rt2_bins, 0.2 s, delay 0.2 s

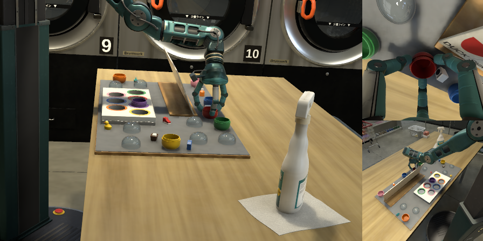R 541 220 44, 0 0 -100, -59 81 0, 48, tips 0 -31 152, 28 16 152, -29 17 152. Base. Camera 1205 -1396 560, -41 86 -31, 89 45 8

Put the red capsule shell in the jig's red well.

0 126 128 150 128 128 143 198 128 128 128 128 128 128 128 128 128 128 128 128
